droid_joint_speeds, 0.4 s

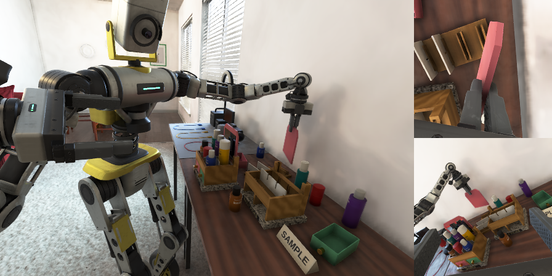R joints -4 36 51 129 -57 86 -10, 309 -278 379, 47 88 -10, 79 -47 -39, 110. L joints 74 53 -51 65 -111 109 118, 514 442 239, 0 0 -100, 93 38 0, 6. Torso joints 431. Base. Camera 599 -487 473, -46 83 -33, 86 50 5

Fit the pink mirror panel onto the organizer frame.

[0.00, 0.01, 0.00, 0.00, 0.00, 0.00, 0.01, 0.00, 0.20, -0.03, -0.25, 0.06, 0.17, 0.00, -0.53, 1.00, -0.002, 0.000, 0.000, 0.000]
